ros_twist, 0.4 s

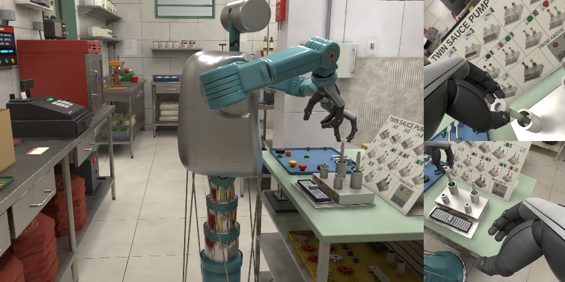R 258 -323 334, -35 43 -83, 94 13 -33, 40, tips 15 19 125, 21 74 125, 4 74 125. L 460 -5 205, 1 -1 -100, -99 -13 -1, 21, tips 14 -27 124, 24 -61 125, 6 -64 125. Base. Camera -53 -1414 529, 1 97 -23, 100 -1 0

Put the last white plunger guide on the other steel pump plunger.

right_twist: {linear: {x: 0.000, y: 0.000, z: 0.000}, angular: {x: 0.00, y: 0.00, z: 0.00}}
right_gripper: {position: 0.040}
right_thumb: {thumb_x: 0.000, thumb_y: 0.000, thumb_z: 0.000}
right_index: {index_x: 0.000, index_y: 0.000, index_z: 0.000}
right_middle: {middle_x: 0.000, middle_y: 0.000, middle_z: 0.000}
left_twist: {linear: {x: 0.000, y: -0.002, z: -0.021}, angular: {x: 0.00, y: -0.01, z: 0.00}}
left_gripper: {position: 0.006}
left_thumb: {thumb_x: 0.000, thumb_y: 0.000, thumb_z: 0.000}
left_index: {index_x: 0.000, index_y: 0.000, index_z: 0.000}
left_middle: {middle_x: 0.000, middle_y: 0.000, middle_z: 0.000}
cmd_vel: {linear: {x: 0.000, y: 0.000}, angular: {z: 0.000}}
